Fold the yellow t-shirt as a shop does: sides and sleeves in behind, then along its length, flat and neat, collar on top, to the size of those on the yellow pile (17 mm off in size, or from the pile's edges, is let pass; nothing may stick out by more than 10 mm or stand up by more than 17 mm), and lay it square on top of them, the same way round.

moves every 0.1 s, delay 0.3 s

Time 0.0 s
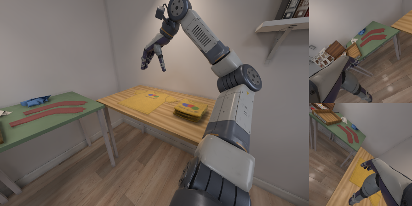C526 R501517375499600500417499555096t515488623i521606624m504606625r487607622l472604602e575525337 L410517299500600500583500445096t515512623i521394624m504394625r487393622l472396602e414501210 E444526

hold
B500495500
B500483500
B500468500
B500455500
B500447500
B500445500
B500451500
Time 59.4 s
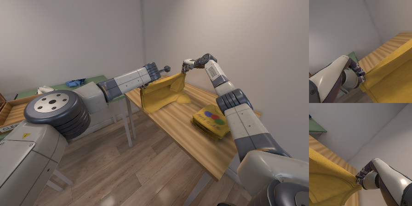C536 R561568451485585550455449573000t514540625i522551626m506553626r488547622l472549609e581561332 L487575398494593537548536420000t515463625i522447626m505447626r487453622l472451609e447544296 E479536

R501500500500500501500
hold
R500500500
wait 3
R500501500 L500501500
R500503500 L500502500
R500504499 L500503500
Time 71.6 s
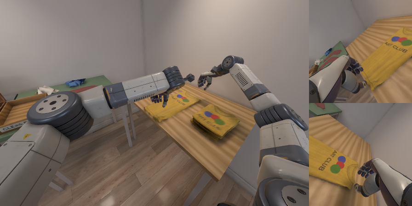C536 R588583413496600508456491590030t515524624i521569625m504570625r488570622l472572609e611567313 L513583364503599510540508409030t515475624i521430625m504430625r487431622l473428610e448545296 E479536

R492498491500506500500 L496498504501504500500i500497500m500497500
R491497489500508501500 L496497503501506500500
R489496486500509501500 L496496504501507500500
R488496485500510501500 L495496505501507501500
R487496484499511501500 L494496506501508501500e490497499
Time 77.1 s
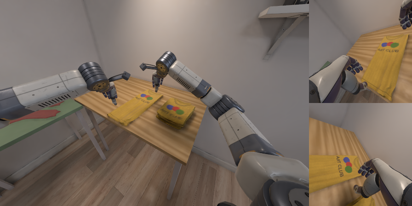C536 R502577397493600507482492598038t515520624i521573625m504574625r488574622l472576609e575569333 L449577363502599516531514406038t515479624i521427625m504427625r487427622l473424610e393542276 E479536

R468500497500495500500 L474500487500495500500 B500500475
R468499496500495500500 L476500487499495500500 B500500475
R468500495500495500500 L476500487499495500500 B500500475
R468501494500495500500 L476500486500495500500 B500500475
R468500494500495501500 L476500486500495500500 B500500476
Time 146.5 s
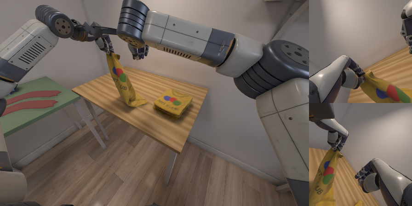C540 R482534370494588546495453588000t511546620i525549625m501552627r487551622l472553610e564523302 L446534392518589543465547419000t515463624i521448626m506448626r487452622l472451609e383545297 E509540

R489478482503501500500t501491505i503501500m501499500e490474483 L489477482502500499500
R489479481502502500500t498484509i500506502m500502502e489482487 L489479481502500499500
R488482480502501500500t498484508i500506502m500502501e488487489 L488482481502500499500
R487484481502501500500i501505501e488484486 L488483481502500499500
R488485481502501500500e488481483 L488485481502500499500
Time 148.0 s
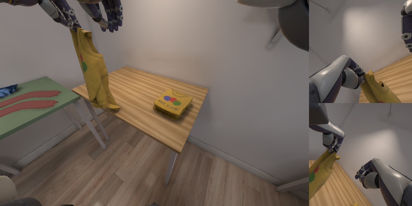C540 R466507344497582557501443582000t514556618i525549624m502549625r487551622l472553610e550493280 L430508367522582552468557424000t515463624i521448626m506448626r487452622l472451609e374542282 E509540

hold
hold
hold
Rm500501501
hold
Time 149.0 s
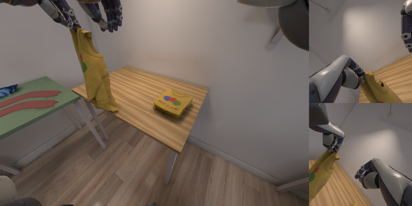C540 R466508344497582557500443582000t514555619i525550624m503549625r487551622l472553610e549493280 L430508367522583552467556424000t515463624i521448626m506448626r487452622l472451609e374542282 E509540

hold
hold
hold
hold
hold
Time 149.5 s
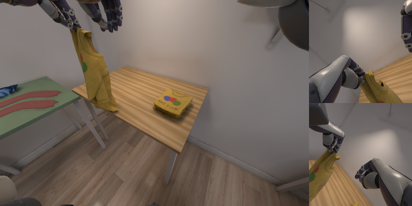C540 R466508344497582557500443582000t514554619i525550624m503549625r487551622l472553610e549493280 L430508367522583552467556424000t515463624i521448626m506448626r487452622l472451609e374542282 E509540

hold
R502502502500499501500t495489504
R503503505499497503500t495481505i502507502m500508501r500507501l499506501
R505504508498496504500t495467506i502520503m500522502r500518501l498516501
R506505510497495504500t496463505i501533502m500528501r500522500l500525500
R506507510496494505500t499471501i499520500m501521500r500521499l501521499
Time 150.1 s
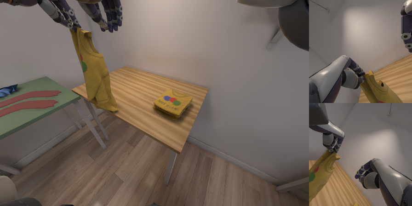C540 R467508345496582557500443582000t514554619i525550624m503549625r487551622l472553610e550493281 L430508367522583552468556424000t515463624i521448626m506448626r487452622l472451609e374542282 E509540

R506507511496493506500t501485499i498512498m501512499
R506508512496492506500t502494500i498503499l501505499e520508507
R506508514496492506500t502499500i497502500e520508507
R506509514495492507500i497500500e520513510
R506510514495491508500t502501500
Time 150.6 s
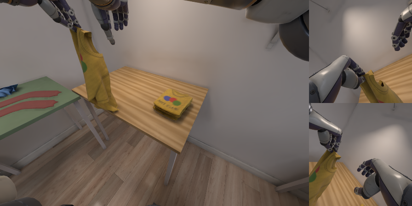C540 R469511349484585551497448585049t511514624i526579626m503578626r487578622l472580610e558498286 L430508367522583552468556424000t515463624i521448626m506448626r487452622l472451609e374542282 E509540

R506511515495491508500
R505511515494491509500e518516510
R504512515493491509500i499499500e516517510
R504512514493491509500t501501500e514521511
R503514514492491510500i499499500
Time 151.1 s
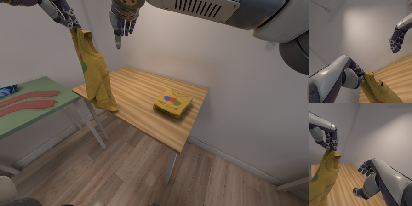C540 R471516356466585540489454588052t513513624i523580626m504580626r487580622l472582609e569505291 L430508367522583552468556424000t515463624i521448626m506448626r487452622l472451609e374542282 E509540

R502514514492491510500t501501500
R501516514492491510500
R501516515491491511500
R500517515491491511500
R499517515491491511500
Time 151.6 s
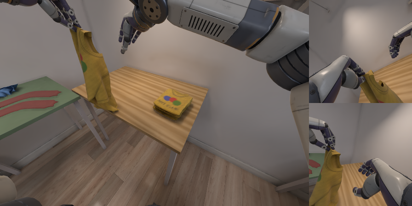C540 R472523363446582521481464592051t514514624i521579626m504580626r487580622l472582609e575517297 L430508367522583552467556424000t515463624i521448626m506448626r487452622l472451609e374542282 E509540

R497518514490491511500
R497517514490492511500
R495517513490492511500
R494516512490493510500
R493516510491494509500
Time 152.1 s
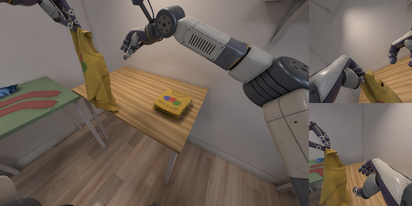C540 R471531370429571497472475593050t515514624i521579626m504580626r487580622l472582609e576534304 L430508367522583552467556424000t515463624i521448626m506448626r487452622l472451609e374542282 E509540

R492514508491494508500
R490513507491495508500e483511503
R489512506491496507500e483507502
R488511504492496507500e485503501
R486510502493496506500e482504501
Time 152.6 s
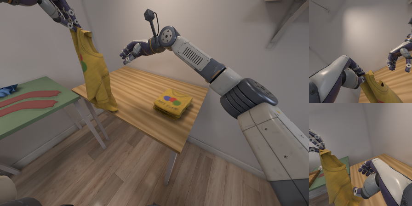C540 R467539375420555477463486592050t515514624i521579626m504580626r487580622l472582609e567548308 L430508367522583552467556424000t515463624i521448626m506448626r487452622l472451609e374542282 E509540

R486509502493497505500e482503500
R487509502493498505500e483502501
R488507502494498504500e484499499
R488506501495498504500e483501499
R489505500496498503500e486500498
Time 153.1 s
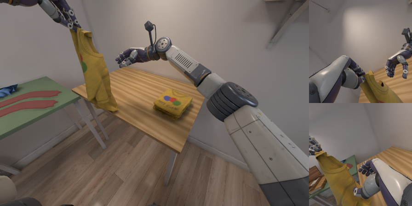C540 R461544377416541464458494591050t515514624i521579626m504580626r487580622l472582609e558551308 L430508367522583552467556424000t515463624i521448626m506448626r487452622l472451609e374542282 E509540

R491505500496499502500
hold
hold
R500500500
hold
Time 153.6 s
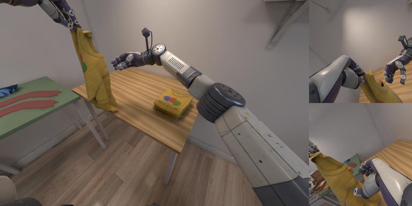C540 R455547377415532457455500589050t515514624i521579626m504580626r487580622l472582609e550551308 L430508367522583552468556424000t515463624i521448626m506448626r487452622l472451609e374543282 E509540

hold
R498501499
R495501499500500501500
R492502498e495498500
R491503497e495496500
R490502496500499500500e494498499 Le499500498
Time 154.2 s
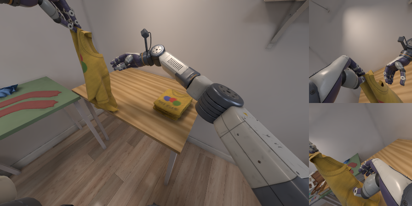C540 R454548377415531457455500589050t515514624i521579626m504580626r487580622l472582609e550551308 L430508367522583552468556424000t515463624i521448626m506448626r487452622l472451609e374543282 E509540

R489502496
R489503494
R489505493
R490504493
R490503493
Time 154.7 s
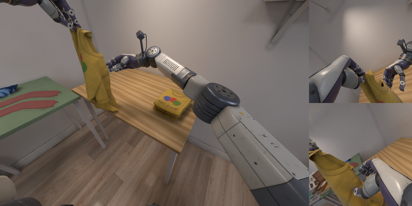C540 R449549375415531457454500589050t515514624i521579626m504580626r487580622l472582609e547551308 L430508367522583552467556424000t515463624i521448626m506448626r487452622l472451609e374542282 E509540

R492503492
R492503492
R494503494
R496502495
R498501497
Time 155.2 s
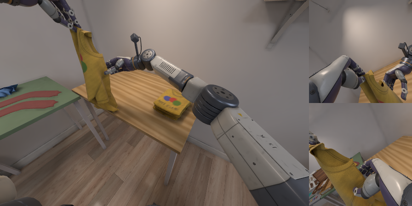C540 R444551371415531457454500589050t515514624i521579626m504580626r487580622l472582609e547552308 L430508367522583552468556424000t515463624i521448626m506448626r487452622l472451609e374542282 E509540

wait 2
Rt500501500i500498500m500498500r500499500l500499500
Rt500505500i500495500m500495500r500495500l500495500
Ri500495500m500495500
Rt500505500i500494500m500495500r500495500l500495500
Rt500504500i500494500m500494500r500495500l500495500
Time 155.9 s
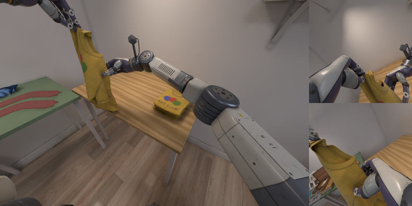C540 R442551369415531457454500589049t515515624i521578626m504579626r487579622l472581609e548553308 L430508367522583552467556424000t515463624i521448626m506448626r487452622l472451609e374542282 E509540

Rt500504500i500494500m500494500r500495500l500495500
Rt500504500i500494500m500494500r500495500l500495500
Rt500504500i500494500m500494500r500495500l500495500
Rt500504500i500494500m500494500r500495500l500495500
Rt500504500i500494500m500494500r500495500l500495500
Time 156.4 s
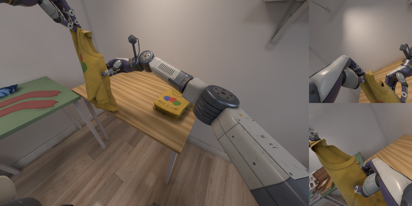C540 R442551369415531457454500589032t515522624i521569626m504570626r487571622l472572609e548553308 L430508367522583552467556424000t515463624i521448626m506448626r487452622l472451609e374542282 E509540

Rt500504500i500494500m500494500r500495500l500495500
Rt500505500i500493500m500494500r500495500l500495500
Rt500505500i500493500m500494500r500494500l500495500
Rt500505500i500493500m500494500r500494500l500495500
Rt500505500i500493499m500494500r500494500l500495500
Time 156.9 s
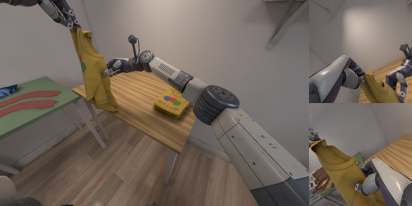C540 R442551369415531457454500589017t515528624i521559626m504560626r487563622l472564609e548553308 L430508367522583552467556424000t515463624i521448626m506448626r487452622l472451609e374542282 E509540

Rt500505500i500492498m500494499r500494500l500494500
Rt500505500m500494499r500494500l501494500
Rt500505500m500495500r500494500l501494500
Rt500507500r500495500l500494500
Rt500508499
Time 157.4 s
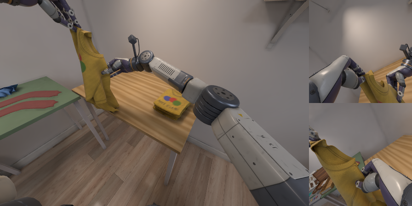C540 R442551369415531457454500589000t515535625i522549625m504551625r487553622l472556609e548553308 L430508367522583552467556424000t515463624i521448626m506448626r487452622l472451609e374542282 E509540

Rt500506498i499497499m501498499
Rt501513496i499493498m501496498
Rt502519493i498490496m501494497
Rt502522492i498488495m501494496
hold
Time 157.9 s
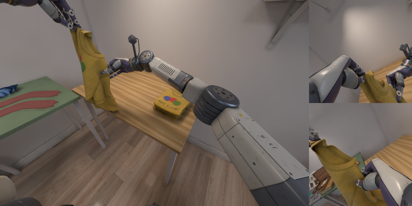C540 R442551369415531457454500589000t514536625i522549625m504548626r487547622l472549609e548553308 L430508367522583552467556424000t515463624i521448626m506448626r487452622l472451609e374542282 E509540

Rm500494497
hold
hold
Rt503521492
hold
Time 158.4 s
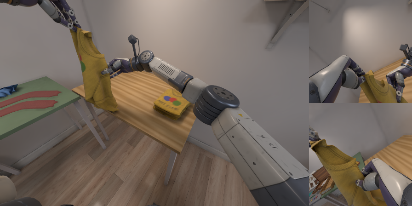C540 R442551369415531457454500589000t514537625i521549625m504548626r487547622l472549609e548553308 L430508367522583552467556424000t515463624i521448626m506448626r487452622l472451609e374542282 E509540

hold
hold
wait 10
R502499499501501500500 L500499500501500499500
R504497497502502499500 L499499500
R506495496503503497500 L499499500
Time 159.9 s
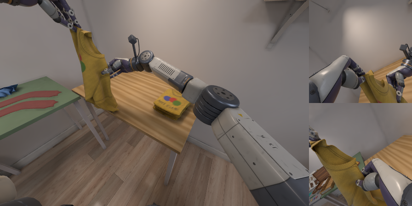C540 R442551369415531457454500589000t514537625i521549625m503547626r487547622l472549609e548553308 L430508367522583552467556424000t515463624i521448626m506448626r487452622l472451609e374542282 E509540

R506495494504504497500 L499499500
R507494493504505496500 L499499501
R508493493504505496500 L499498501
R509491492505505495500 L498498501
R509491491505506494500e518466494
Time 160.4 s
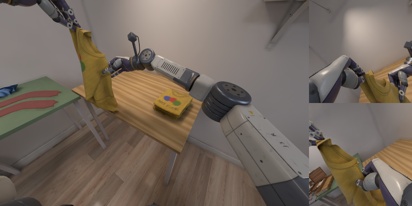C540 R444550368414536463459497591000t514537625i521549625m503547626r487547622l472549609e554550308 L430508367522582553468557425000t515463624i521448626m506448626r487452622l472451609e373543282 E509540

R509490491506507494500e516457490 L498499501
R509489490506507493500e513454486 L497498501
R509488489506508492500 L497499501501500499500
R509486489507508492500 L497499501
R509485488508509491500 L497500500500500500500
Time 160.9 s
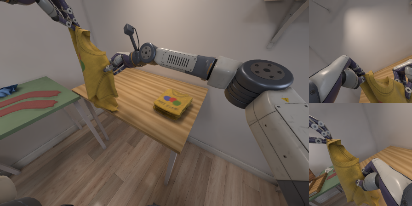C540 R449545364415547476469492595000t514537625i521549625m503547626r487547622l472549609e564534306 L429507367522582553468557425000t515463624i521448626m506448626r487452622l472451609e374542282 E509540

R509484487508510490500 L497499501
R508482486508511489500e475437451 L497499501
R508481486508512488500e469446447 L496499501
R508481486508512487500e467455447 L496500501
R507480487508512487500e470467451 L496500501
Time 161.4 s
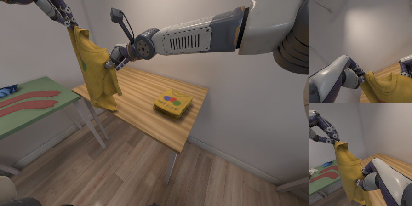C540 R454538359421562497483483597000t514537625i521549625m503547626r487547622l472549609e563504290 L428506368523582553468558425000t515463624i521448626m506448626r487452622l472451609e373542282 E509540

R506480488508512488500e475477459 L496500501
R505481489507511488500 L497500501
R505481490506511488500e488489476 L497500502
R504482490506510489500e491493482 L497500502
R503482491506509490500e494496488 L497500501
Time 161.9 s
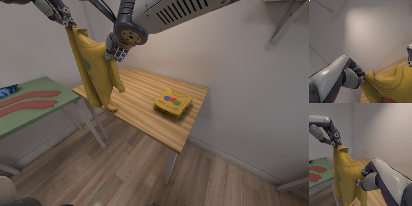C540 R459528353439576523499471596000t514537625i521549625m503547626r487547622l472549609e548482265 L426506369523582553468558425000t515463624i521448626m506448626r487452622l472451609e373543282 E509540

R502483491506509490500e495498492 L497500501
R501484492505509490500e494499496 L497500501
R501485493504508491500e494500498 L497500502
R501486494504508491500e494501500
R501486495504507492500e494502502 L498500501
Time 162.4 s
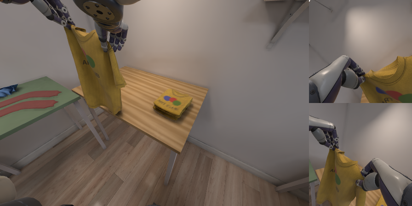C540 R461519348460582540509460591000t514537625i521549625m503547626r487547622l472549609e544479256 L424506369523582553468558425000t515463624i521448626m506448626r487452622l472451609e373543282 E509540

R500488496503506493500e493502502 L498500501
R500489496503506494500e492502500 L498500501
R500491496502505495500e492502500
R500493497501504495500e495502501 L499500500
R500496499501502497500 L499500500
